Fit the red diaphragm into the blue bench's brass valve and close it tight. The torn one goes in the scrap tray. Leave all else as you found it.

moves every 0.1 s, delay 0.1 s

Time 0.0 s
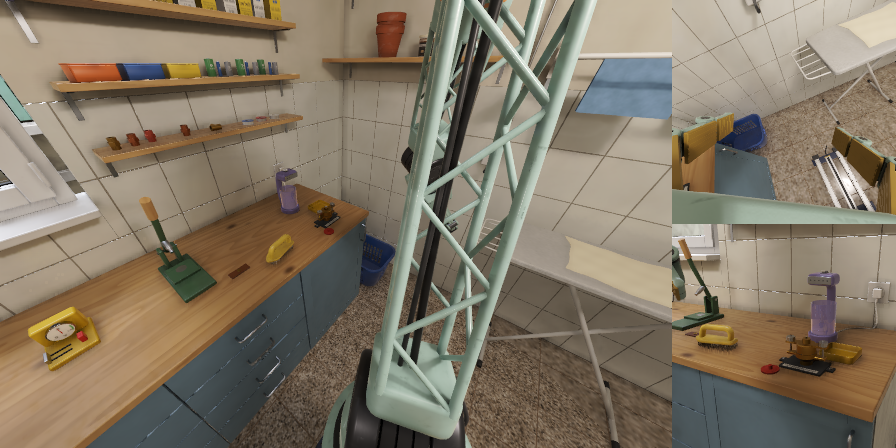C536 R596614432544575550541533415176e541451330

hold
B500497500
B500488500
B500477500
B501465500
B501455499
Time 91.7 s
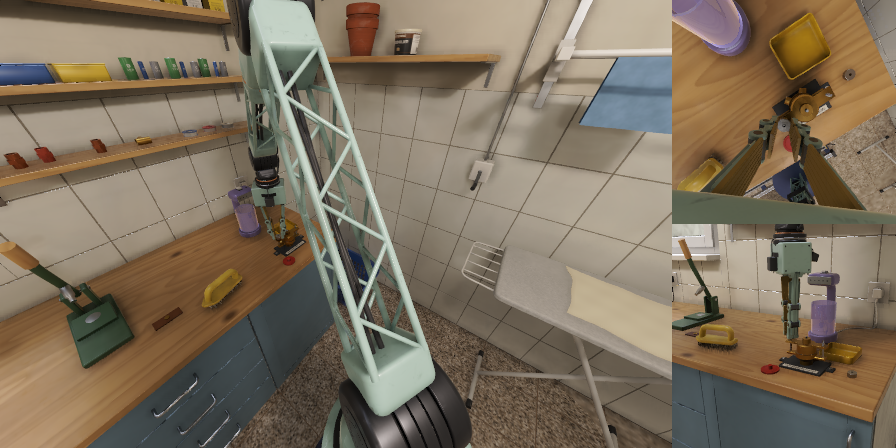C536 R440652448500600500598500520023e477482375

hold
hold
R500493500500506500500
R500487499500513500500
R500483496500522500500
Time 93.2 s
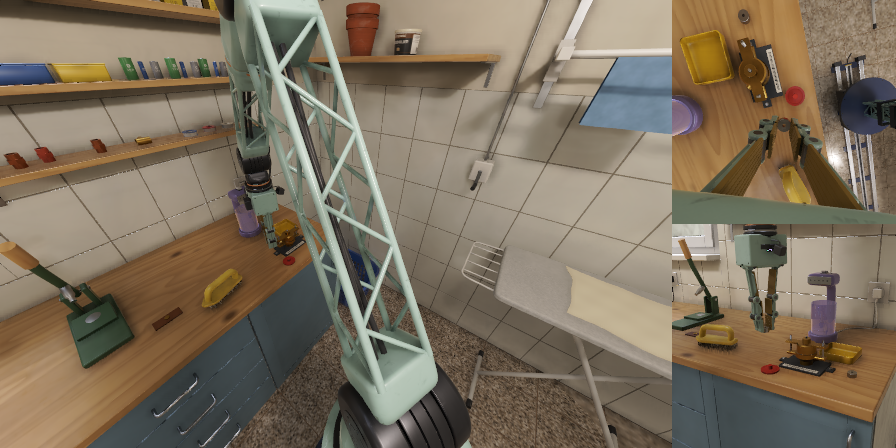C536 R437647428500600500543501410023e477473362

R498514482499537500500
R499517484499536500500
R499518486499536500500
R498521489500537500500
R498522491500537500500
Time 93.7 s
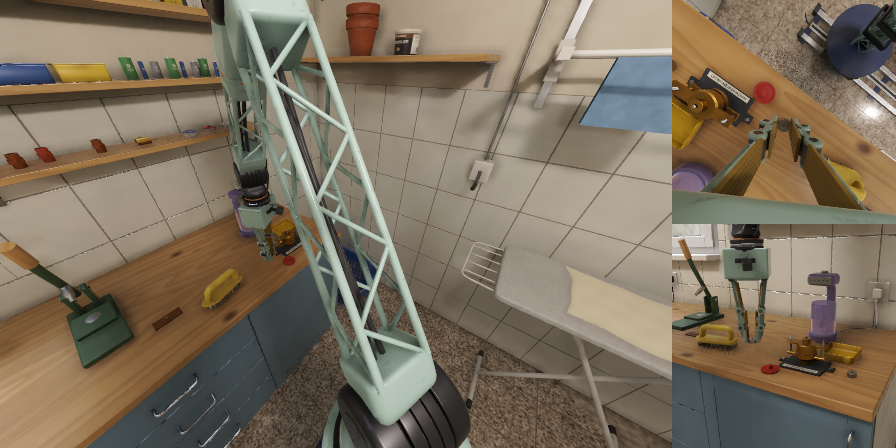C536 R436656419500600500475500403023e473474361

R499523494500536500500
R500522496500535500500
R500521498500531500500
R500520499500525500500
R501514499500515500500
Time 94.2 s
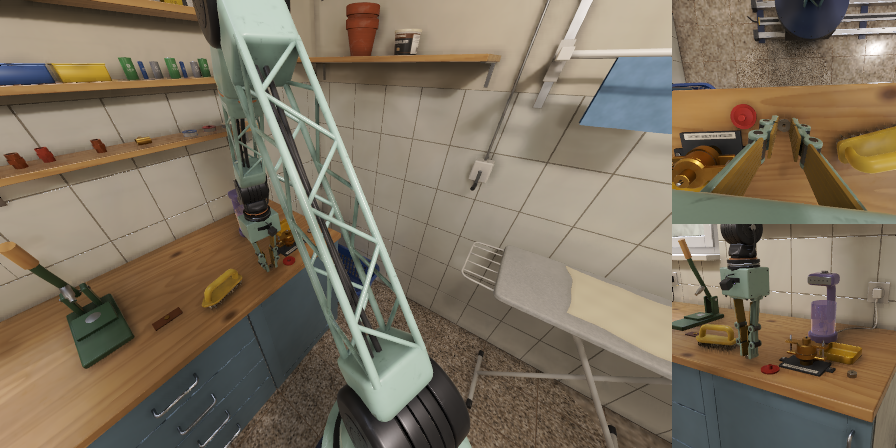C536 R436668417500600500422500437023e468480367

R501510500500506500517
hold
hold
hold
hold
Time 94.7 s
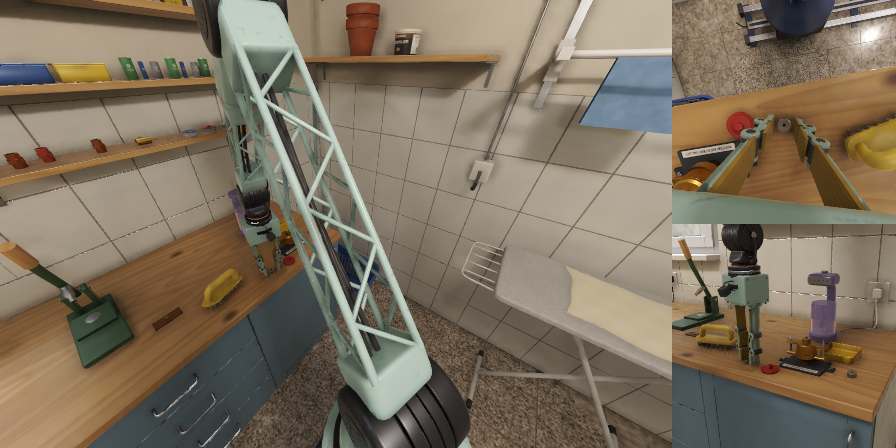C536 R436672417500600499416500445040e466483370

hold
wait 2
R500493500501501501500
R500485500503500502497
R501473502507499504500
R501466506511499506500
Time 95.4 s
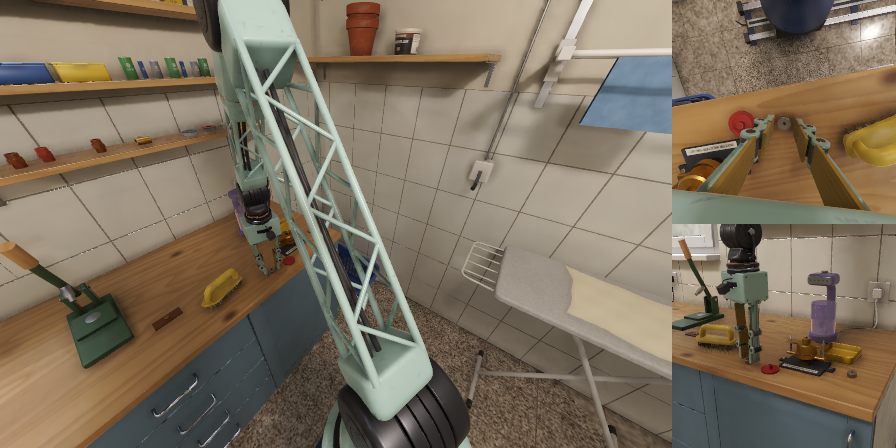C536 R436668417499600502416500445040e468481367

R504462512514499508500
R506464520516500510500
R508470528516501510500
R510476534515502509500
R511483539514503509500
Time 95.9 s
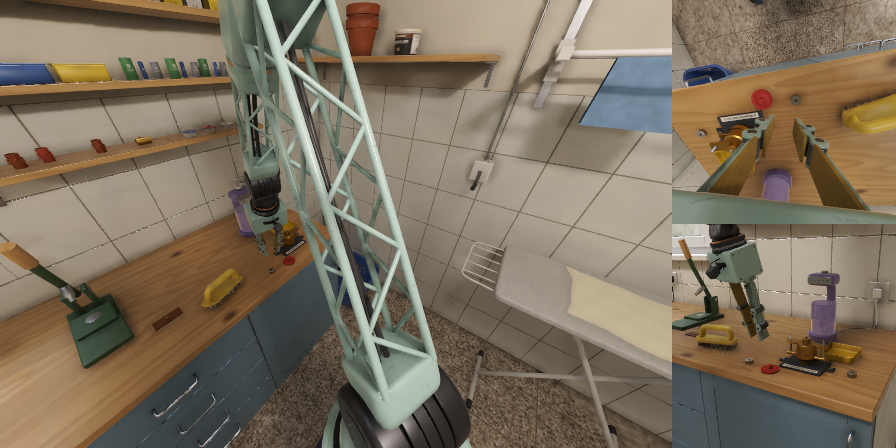C536 R438650425484595527416502445037e481467353

R513488542514503509500
R515493543513502508500
R514497543513503508500
R511500538511503507500
R510502532509502506500
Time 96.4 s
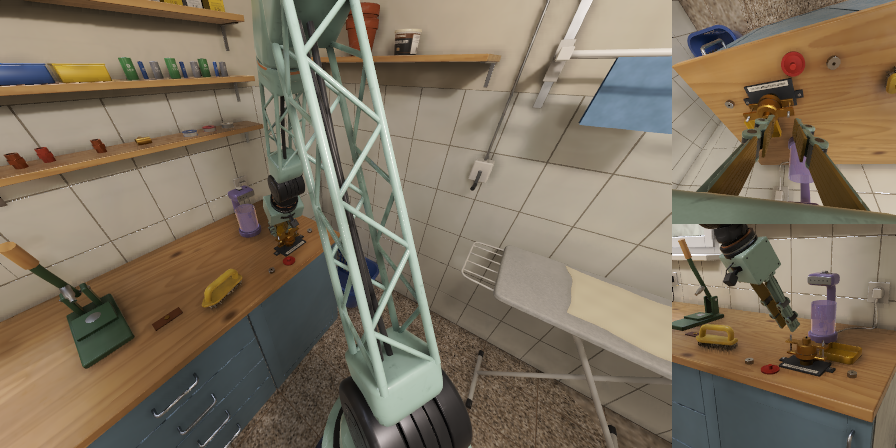C536 R445644447472583549414501449037e489468359

R507506522506502504500
R504512514
R501515506501501500500
R500517502
R500514500
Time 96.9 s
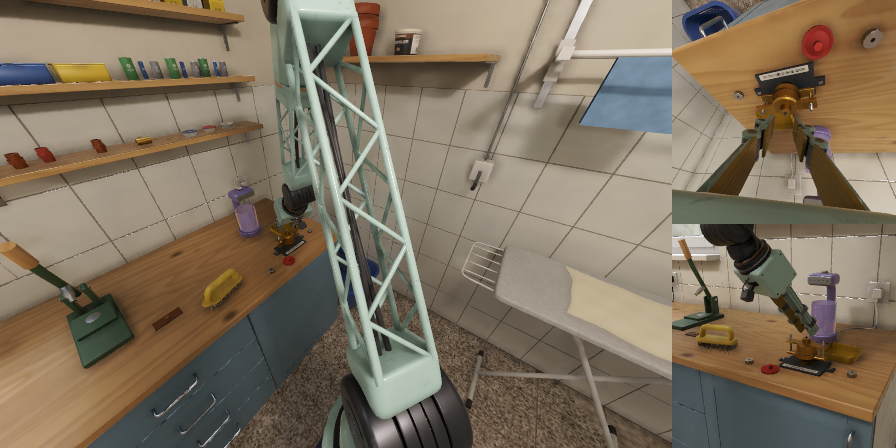C536 R448648457469577556412500452037e491474369

R500510500
R500505500
hold
hold
R500500499500500500463
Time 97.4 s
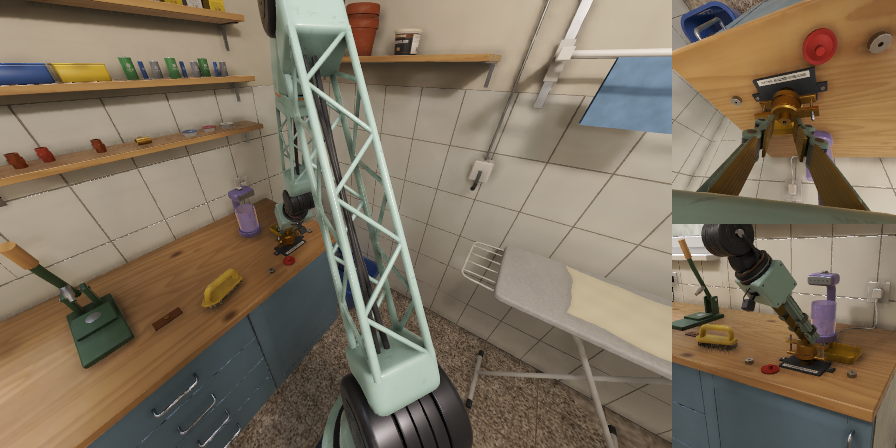C536 R448653458469576556412500452037e489477373

hold
R500500500
hold
hold
hold
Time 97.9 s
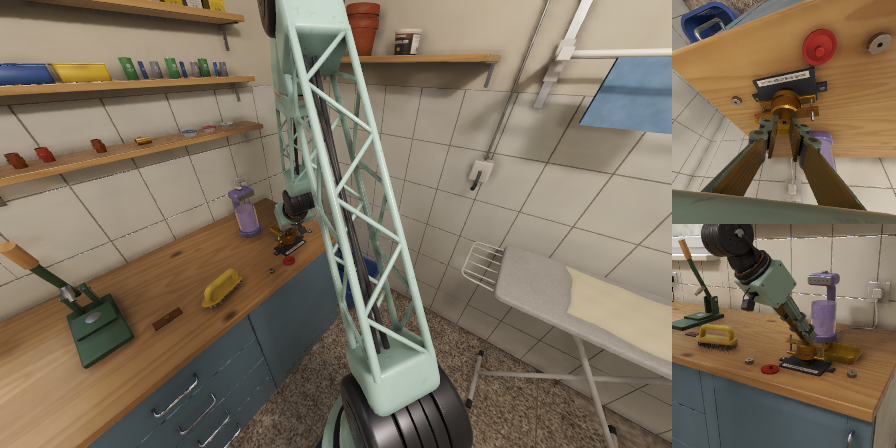C536 R448653457469577556412500452022e489477373

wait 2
R500494500
R500488500
R500481500
R500479500
R500475500
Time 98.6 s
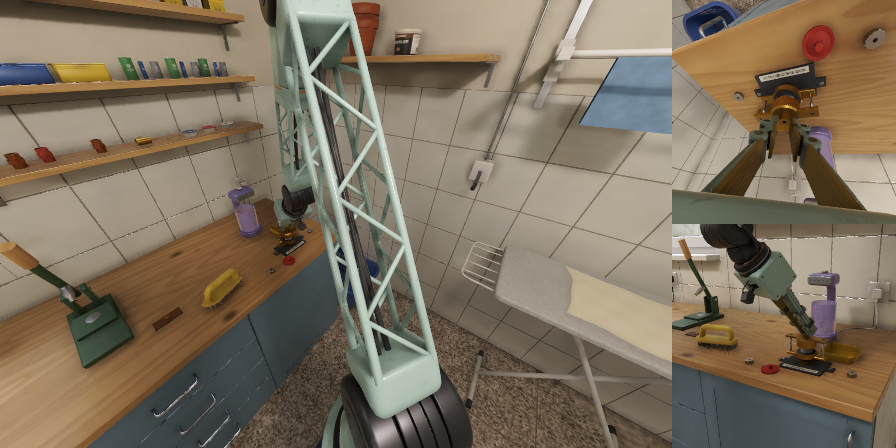C536 R448647457469577556412500452021e490474369

R499473500
R492480499500499500500
R481488498500498500500
R467496496501497500500
R458500494501496500500
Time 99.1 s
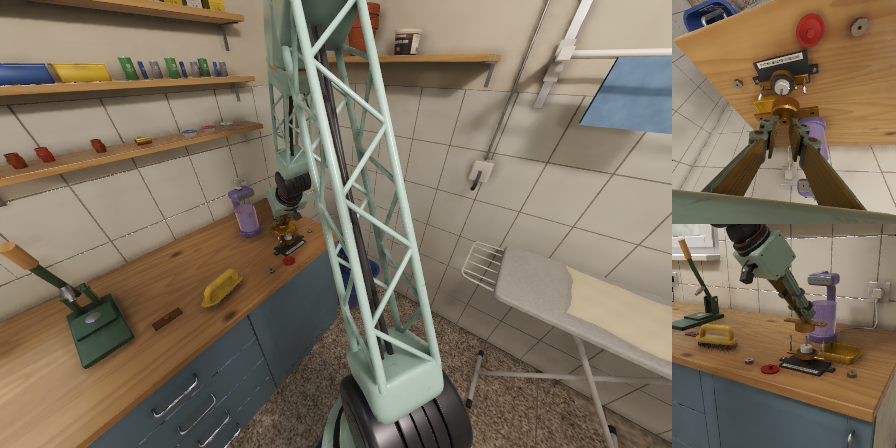C536 R443637457468577555413500450021e492468360

R453508494501495501500
R455517494500495501500
R461527495500495502500
R469535496500494501500
R481538497500495501500
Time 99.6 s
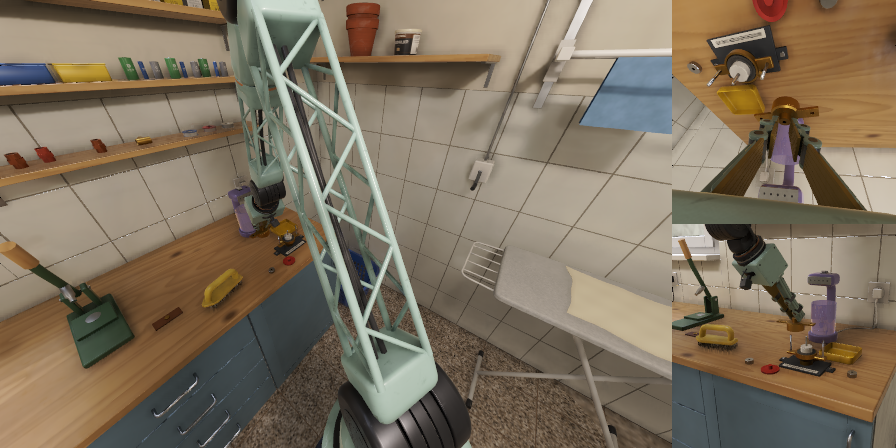C536 R420646454465577553417501444021e478474363

R490536498500496501500
R496530498500497501500
R500524499500498501500
R501515499
R501510500499499500516
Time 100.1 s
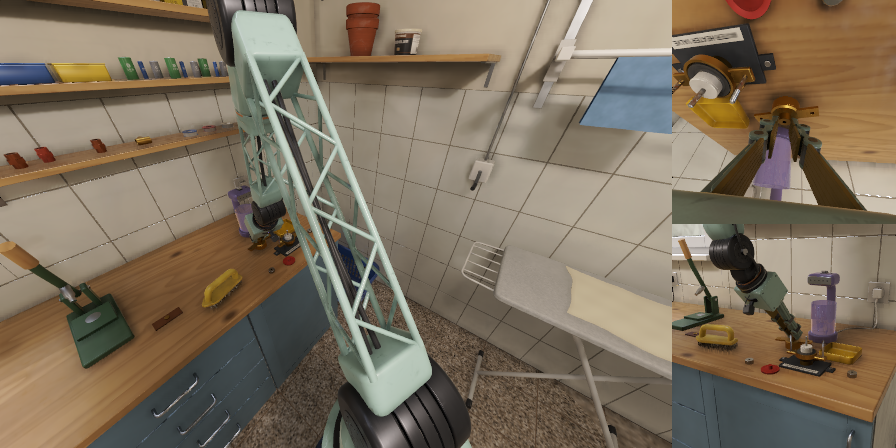C536 R415662454461576552420500439021e469486375

R500505500
hold
R500501499
hold
hold
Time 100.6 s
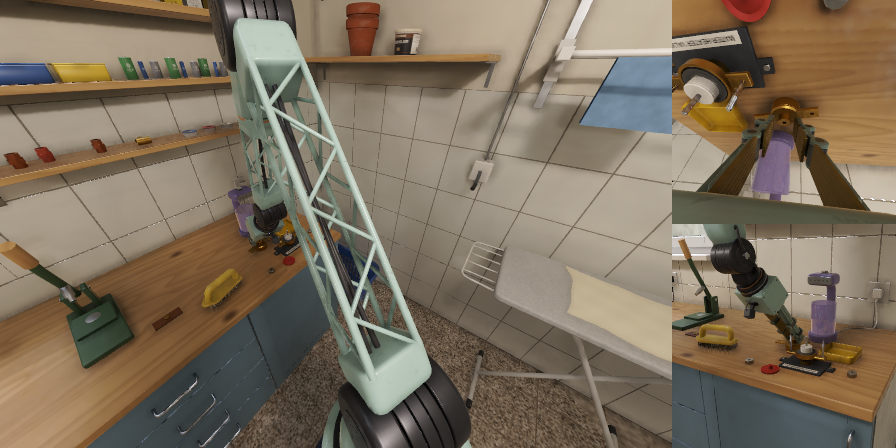C536 R415664454460577551421500439038e469488377

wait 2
R500492500
R501483500500501500482
R504471500500503500500
R507464501500505500500
R516463502500506499500
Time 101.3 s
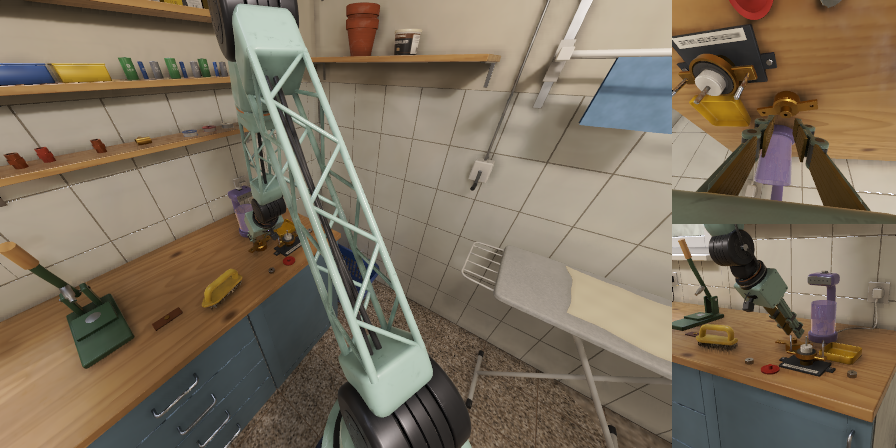C536 R416658453461576551420500440036e471483372

R527467504499507499500
R538477506499508499500
R545484507500508500500
R544492507500508500500
R542498507500507499500
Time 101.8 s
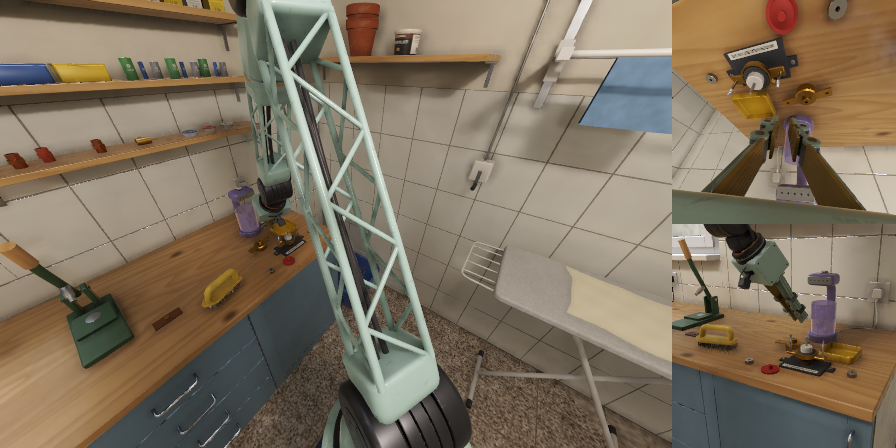C536 R432642456468577555413499451020e483471362

R533502506500506498500
R525506504500505498500
R514515502500504499500
R506522501
R501524501
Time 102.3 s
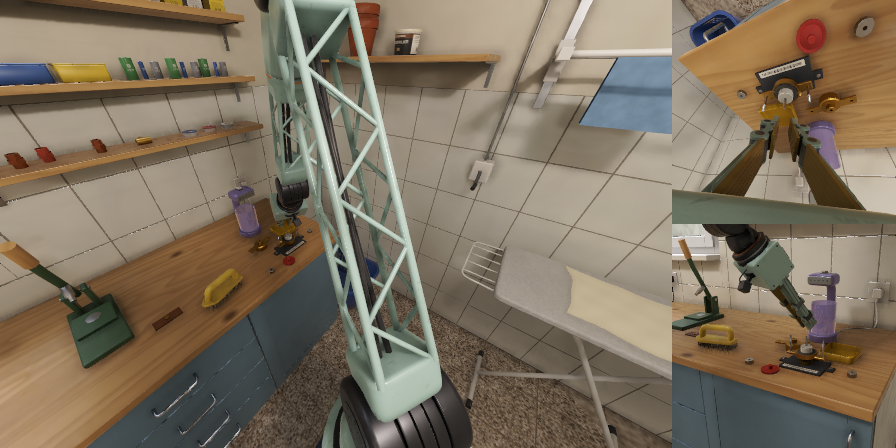C536 R448644458474577558409499459020e489471365

R500521500500501499500
R500515500
R499511500
hold
hold
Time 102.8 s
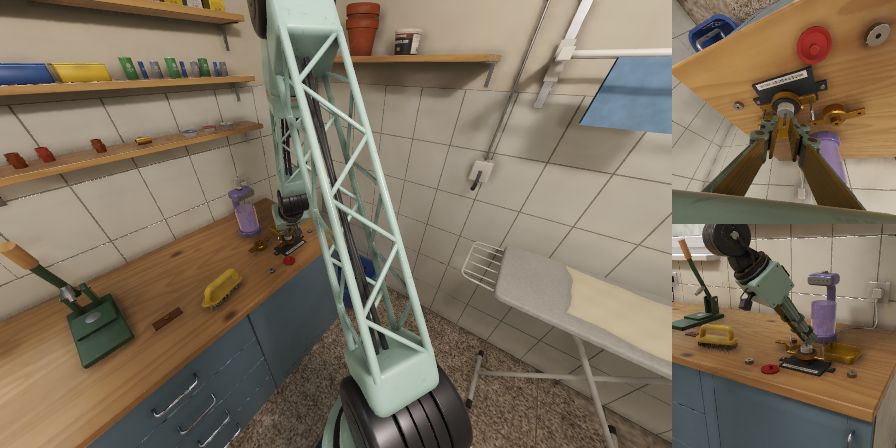C536 R448654458475578558408500460020e485478372

hold
R500500500500500500480
R500501500
hold
hold
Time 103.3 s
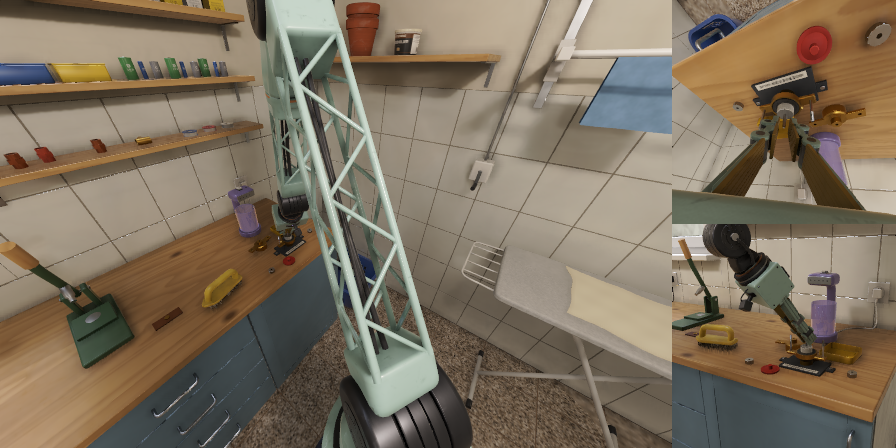C536 R448655458475578558408500460018e485478372

hold
hold
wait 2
R500493500
R500484500
R500474500
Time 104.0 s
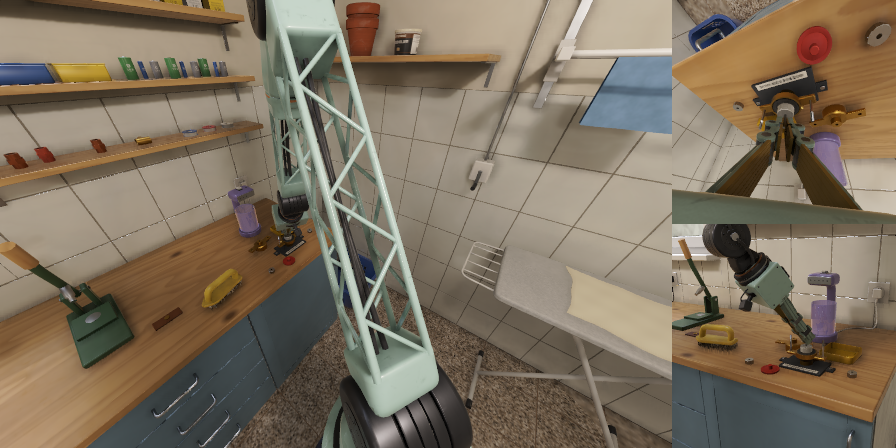C536 R448654458475577558408500460004e485477372

R500470500
R497474496500499500500
R493481491500498500500
R484491481500497500500
R476498470500496500500
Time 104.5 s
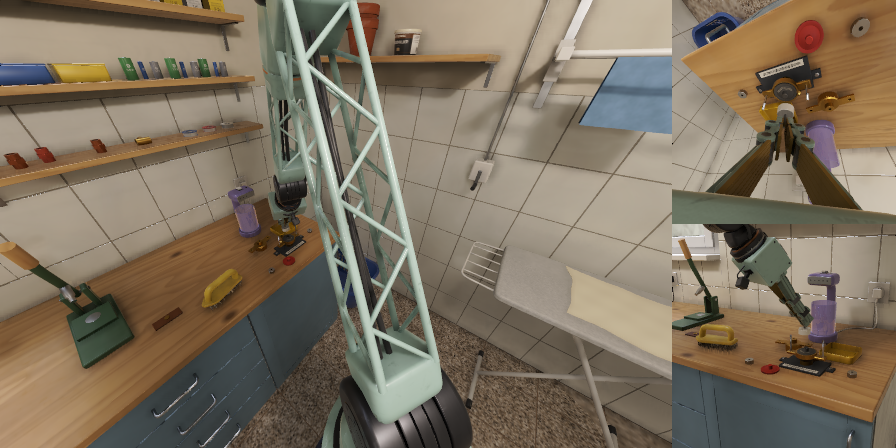C536 R447641456474578558409500459004e489469360

R469504462500495500500
R468511460500495500500
R470523464499494501500
R475533470499494501500
R482539479499494501500
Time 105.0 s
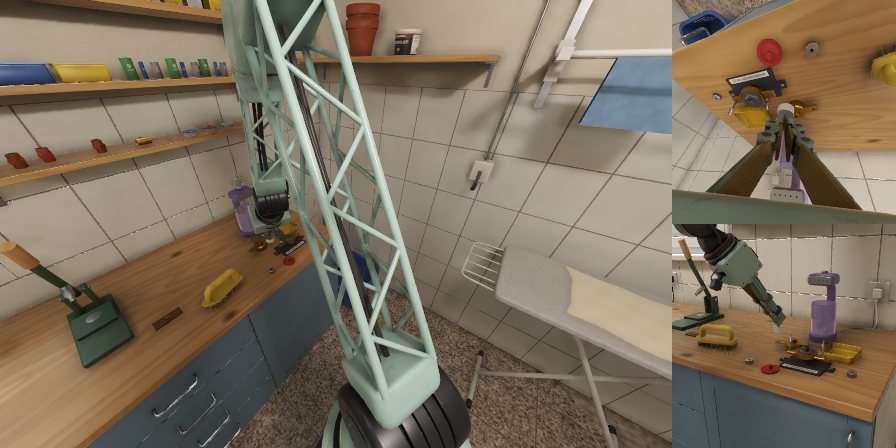C536 R432645438471577556412501452004e478469355

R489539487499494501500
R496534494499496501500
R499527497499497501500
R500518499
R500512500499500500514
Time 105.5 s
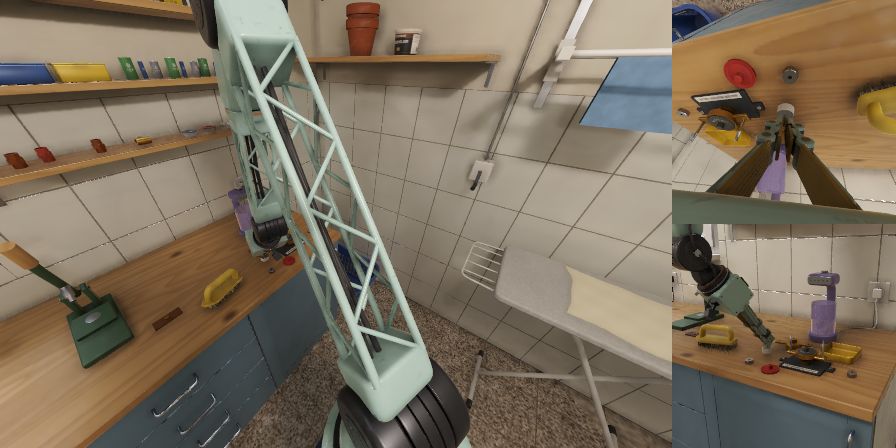C536 R426663431466577553416501446004e467482368

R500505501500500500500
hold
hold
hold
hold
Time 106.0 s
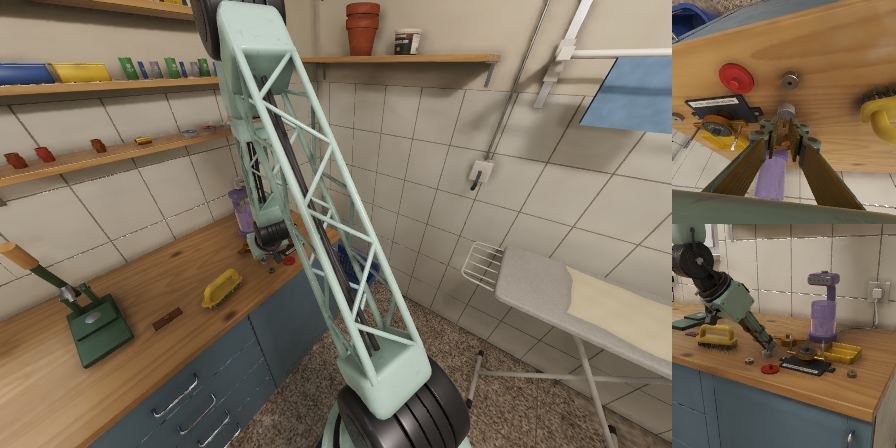C536 R426666431465577553416500445020e465484370

R500492500
R500481500500500500504
R501468500500501500500
R503462503500502500500
R510463512500502500500
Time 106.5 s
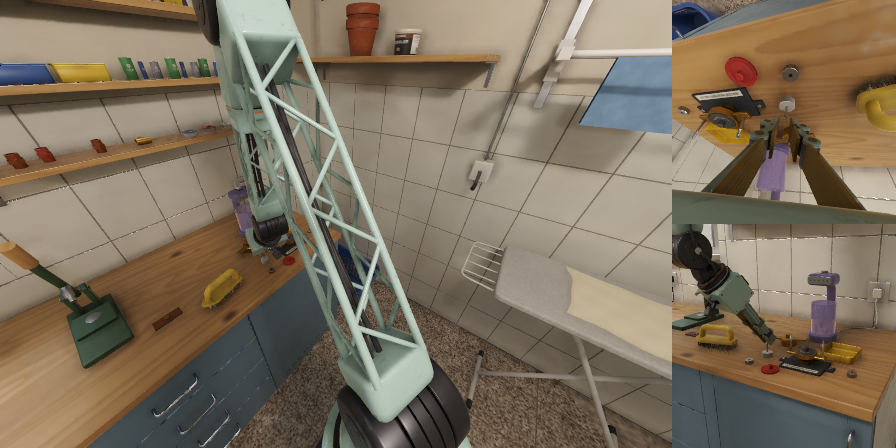C536 R426659431466577554416500446024e469478364

R518469523500503500500
R526479534500504500500
R531486539501504501500
R532493539501504501500
R529498536501504500500
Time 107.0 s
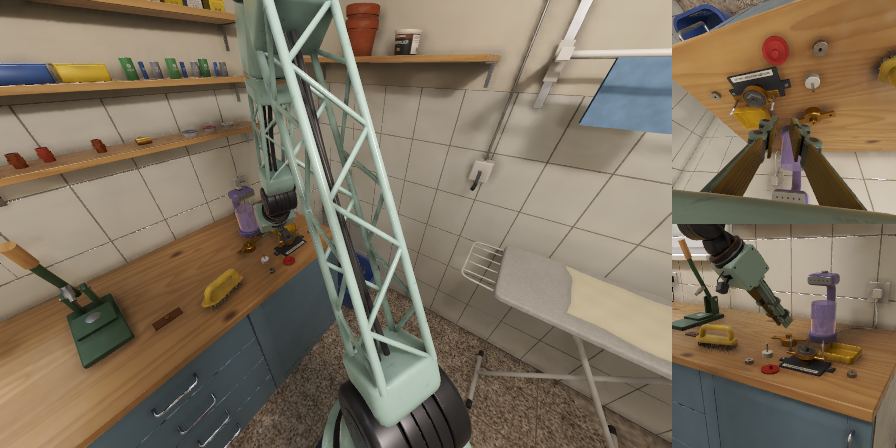C536 R437644444468577555413500451024e484469359

R523503528502504500500
R516508521502503500500
R508517510
R503526503501502499500
R500529500
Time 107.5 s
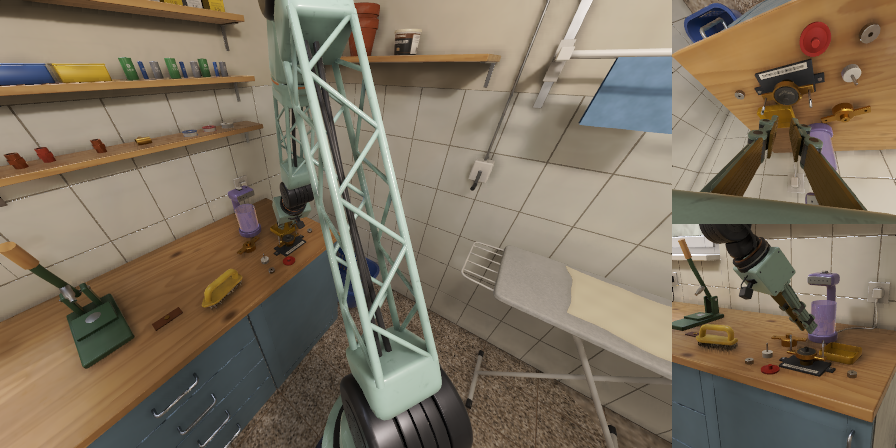C536 R448647458470576557411499454024e490473368

R499525499
R500518500
R500512500
R500506500
R500502499
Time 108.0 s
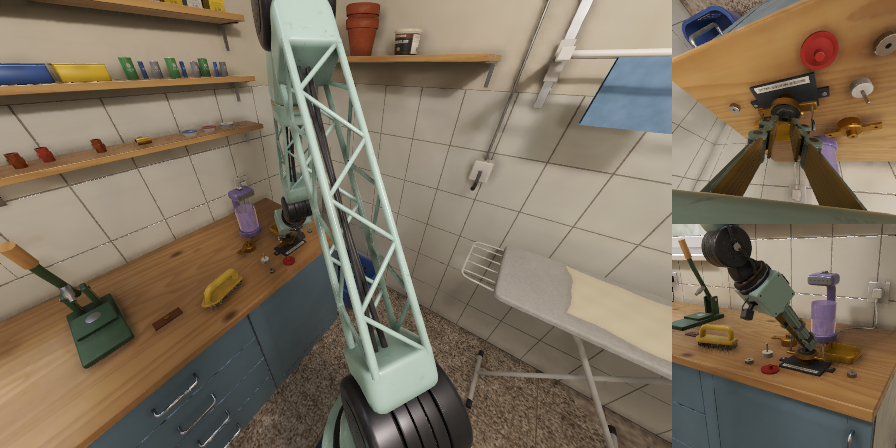C536 R448659458471576558410500456024e485481377

hold
R500500500500500500476
R500500500
hold
hold
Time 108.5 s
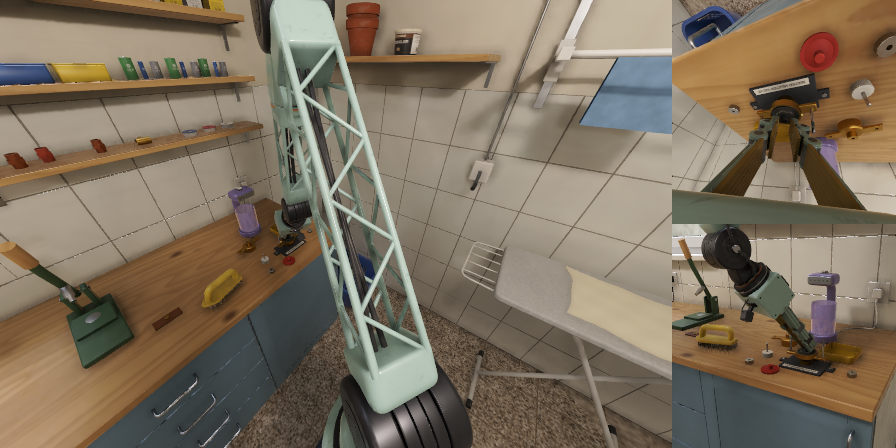C536 R448659458471576558410500456016e485482377

hold
hold
hold
hold
R500493500
R500484500
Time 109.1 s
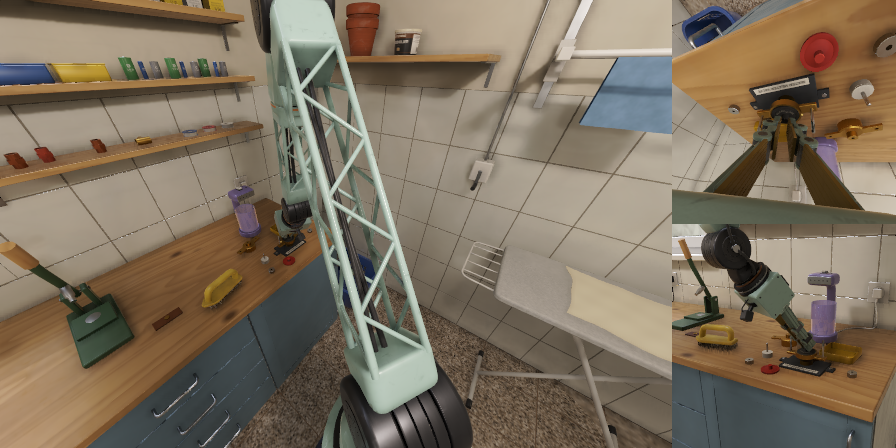C536 R448659458471576558410500456012e485481377

R500474500
R500468501
R499471502
R498478506
R492488520500501500500
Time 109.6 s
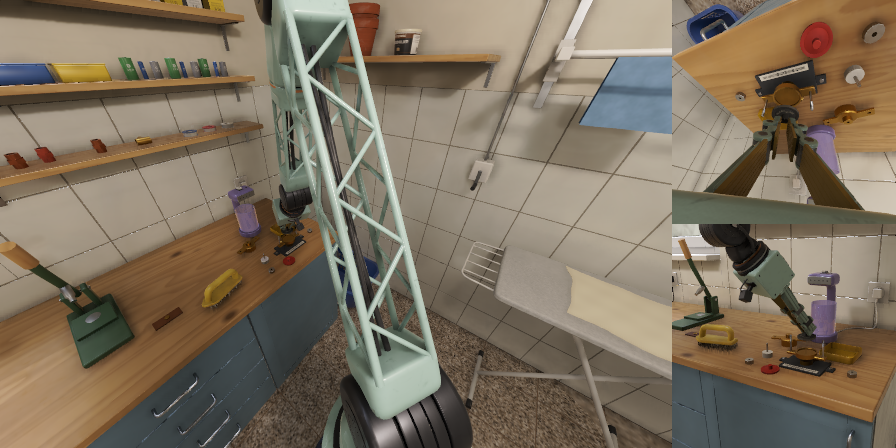C536 R448646458472576558410500456012e489473367

R488495532
R484502543501502500500
R483507547502503501500
R483516544
R485524538502502501500
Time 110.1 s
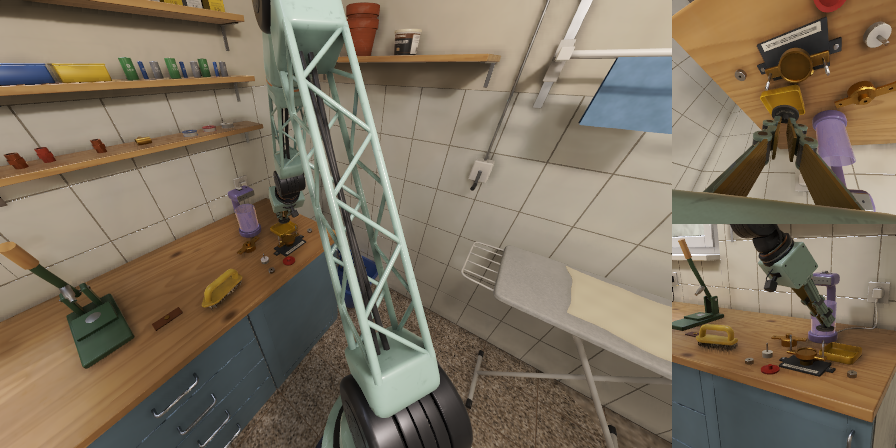C536 R442644476473577558409500458012e487477372

R490528526502502501500
R494528514
R498522505502501500500
R499515501
R500507499
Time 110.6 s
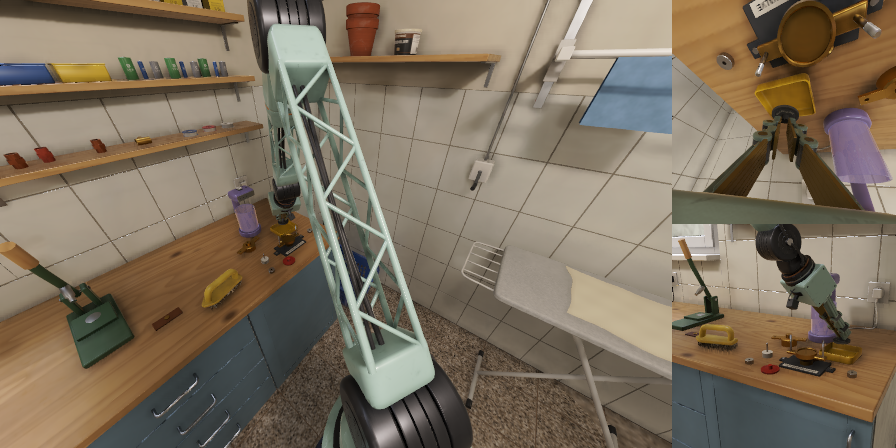C536 R437657488475576559408500461012e481490385

hold
R500500500
hold
hold
hold
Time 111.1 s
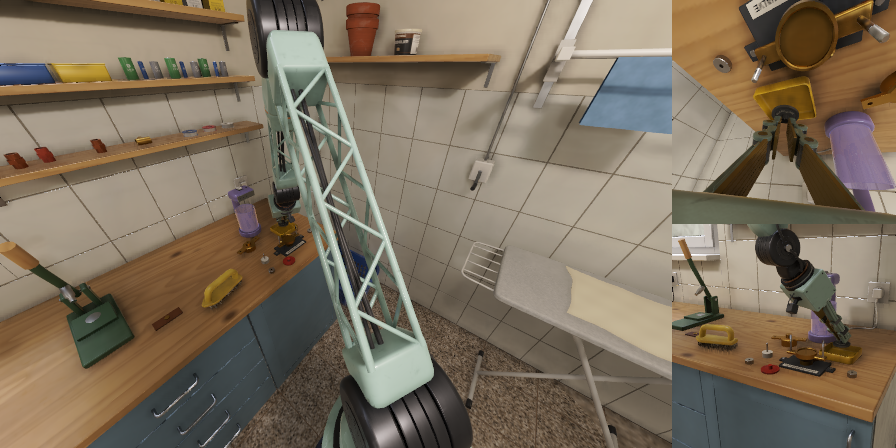C536 R437659488475576560408500461012e480491386

R500507500
R500514500
R499518501
R500517500
R500513500
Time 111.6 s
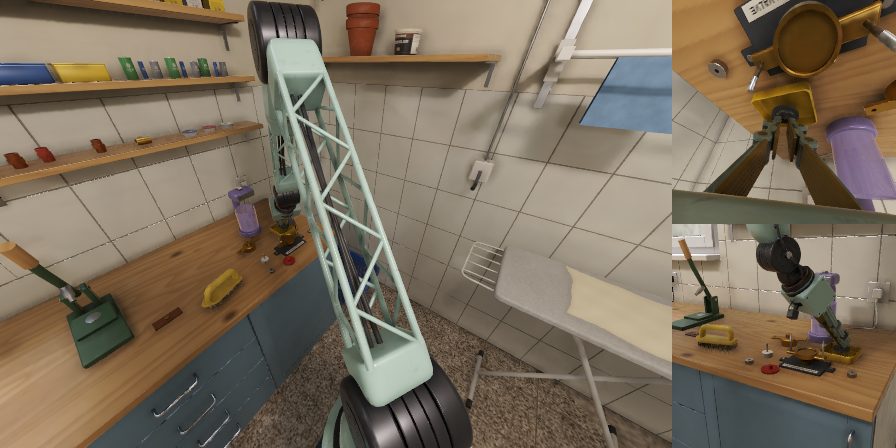C536 R437664488475576560408500461012e479494389

R500509500500500500511
R500504499
R500501500
hold
hold
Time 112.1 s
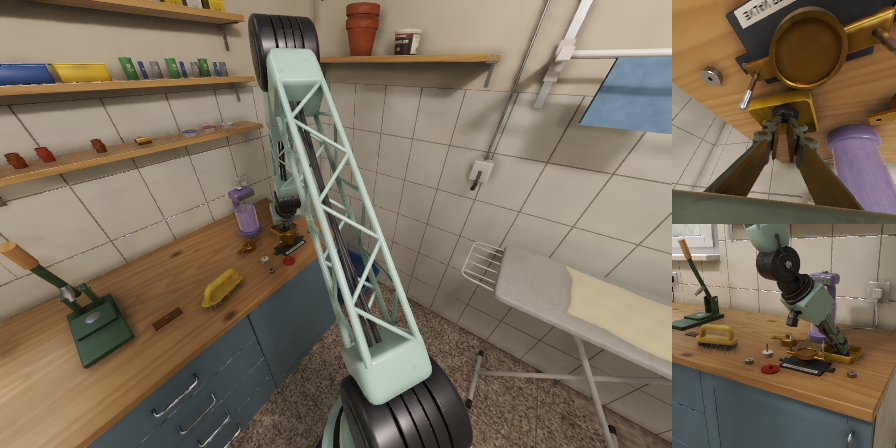C536 R437668488475576560408500461012e478497392

hold
hold
hold
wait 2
R500491500
R500481499
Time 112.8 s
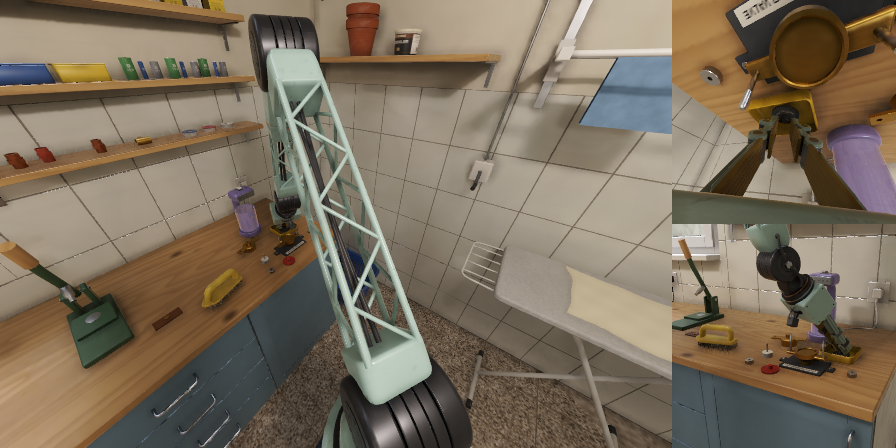C536 R437668488475576560408500461024e478497391

R502470494
R503464489
R506464477499499500500
R509471465
R512481455499499500500
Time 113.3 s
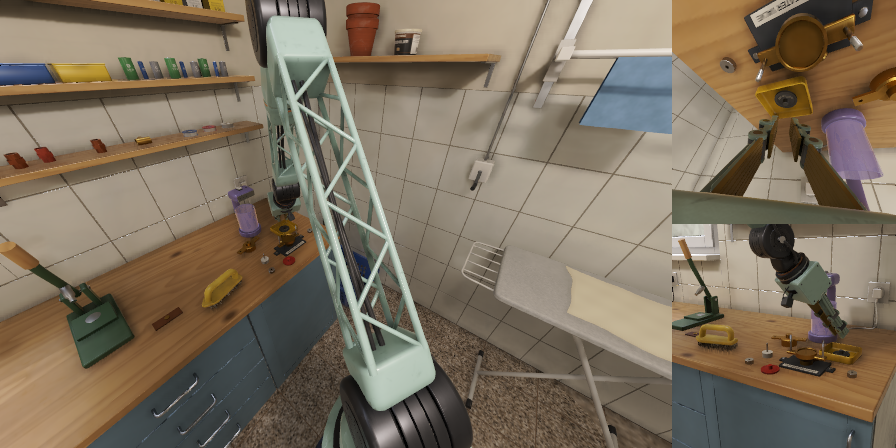C536 R438653483474576560408500460024e482485380

R513489450
R514496448499498499500
R514501447498498499500
R515505447
R514510448498499500500
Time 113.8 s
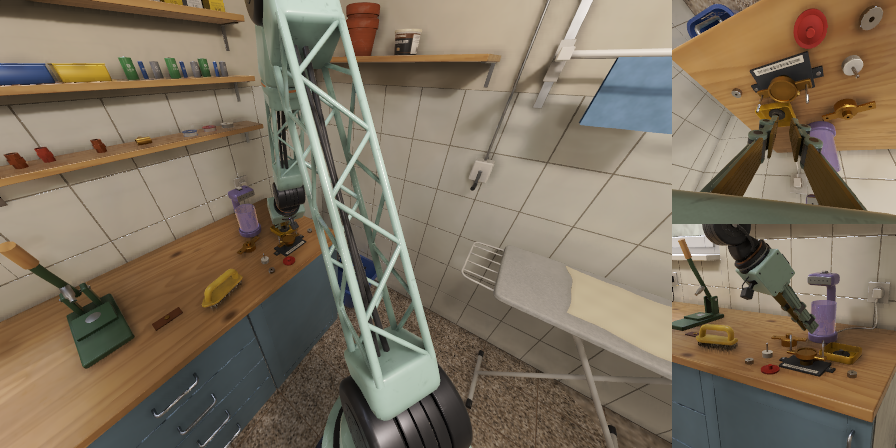C536 R444647459473576559409501458024e486473366

R513519452498499499500
R511525458498499499500
R508530470497499499500
R505530482
R502524492498499500500
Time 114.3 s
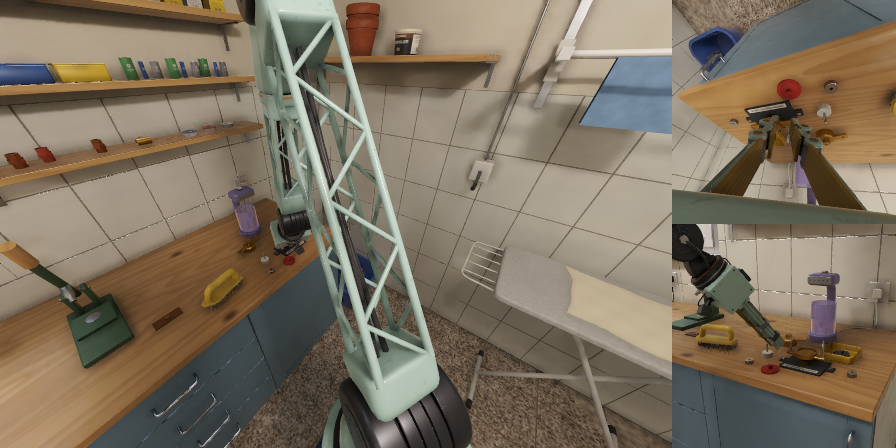C536 R451655434473577558410500457024e483475367

R501516497
R501507499
hold
hold
hold
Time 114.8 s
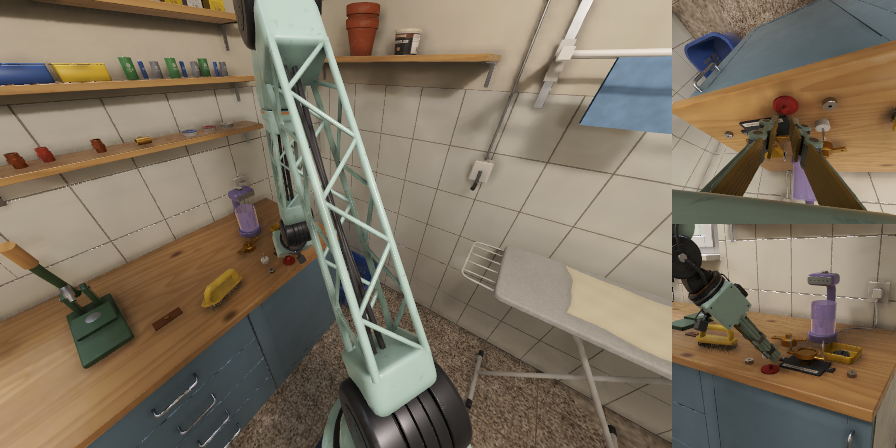C536 R452664431472578557410500457024e480480374

R501507500
R501513499
R500514500
R500510499
R501505499
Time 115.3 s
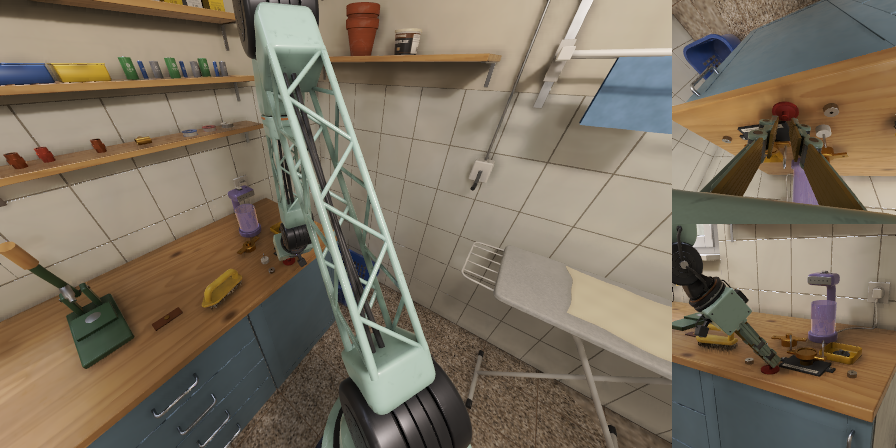C536 R452668431472578556410500456024e478484377

R500503500500500499500
hold
R500500500500500500476
hold
hold
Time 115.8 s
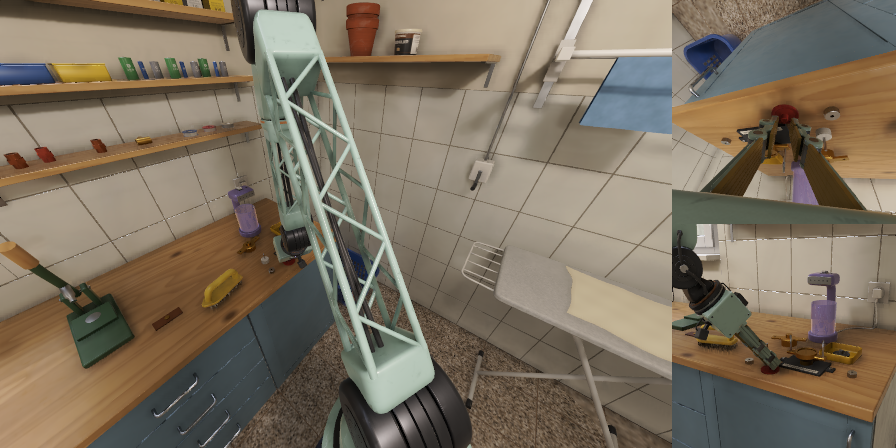C536 R452669431473578556410500456024e477485379

hold
hold
hold
hold
hold
R500492500
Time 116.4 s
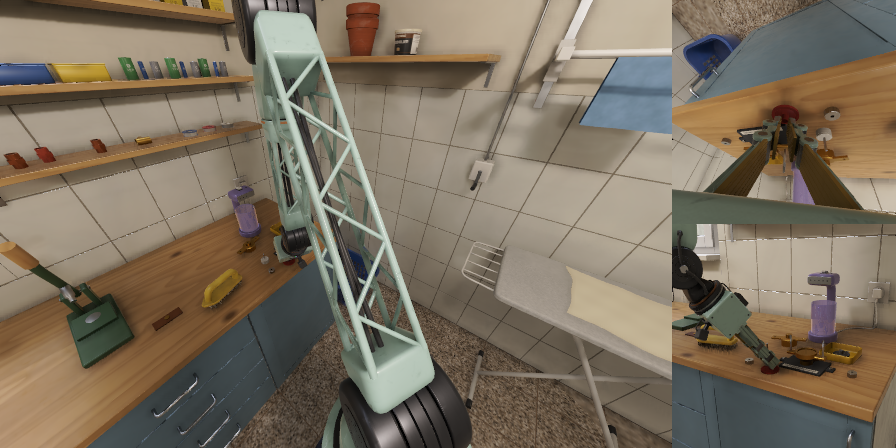C536 R452669431473578556410500456012e477486379

R500483501
R500470502
R499461506
R498456511
R497456519
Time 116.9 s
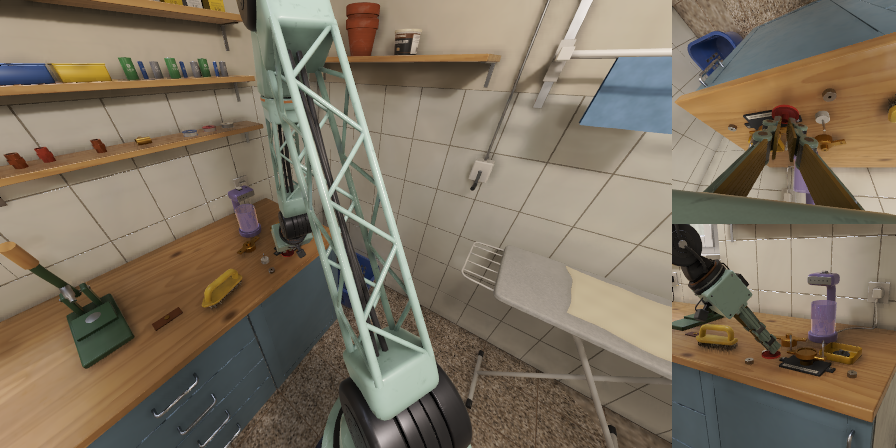C536 R452655432473578557410500456012e483475368

R495464529500499500500
R494473536500499500500
R493485540
R494493538
R495501531
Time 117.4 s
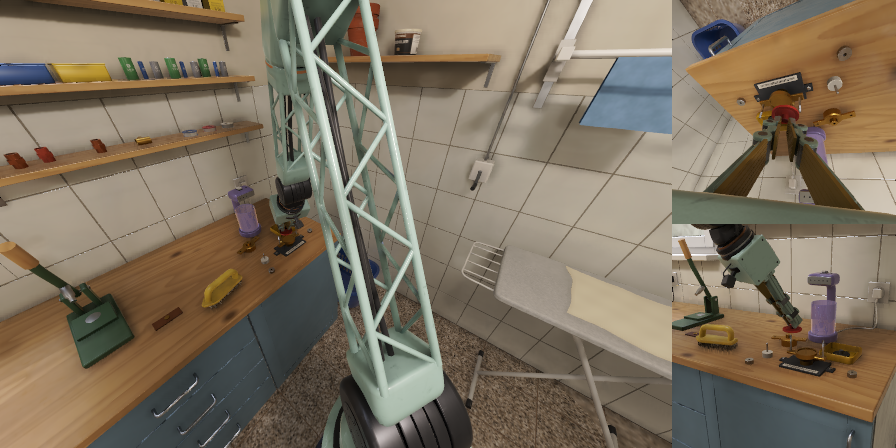C536 R449640450473579555410500456012e492466357

R496508523
R498516512
R500525503
R500528500
R500526499
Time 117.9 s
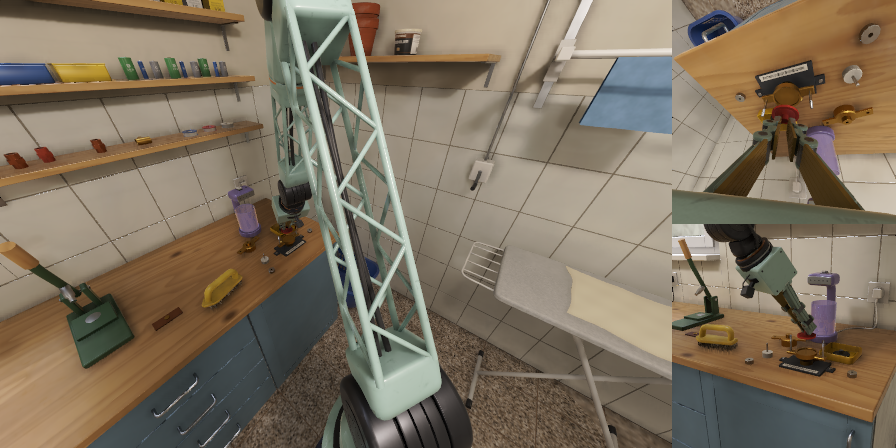C536 R448648458472578556410500456012e490472367

R500519499
R500512500
R500505500
R500502500
hold
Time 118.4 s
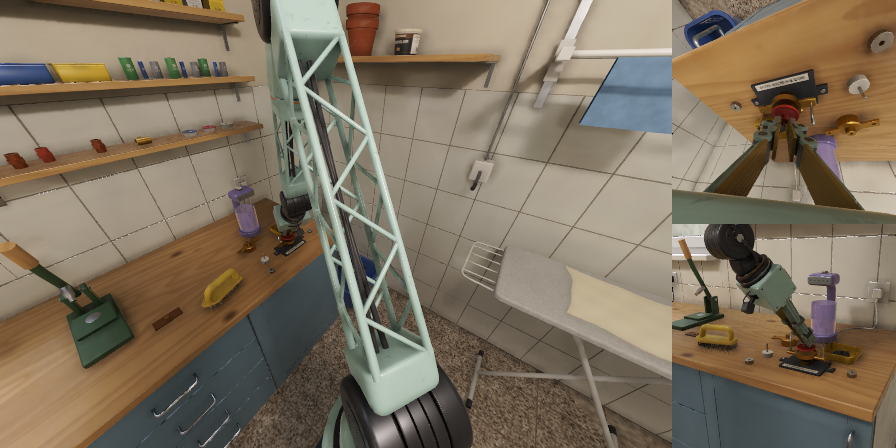C536 R448656458472578556410500456012e486478374

hold
R500504501
R500507501
R500509501
R501508500
hold
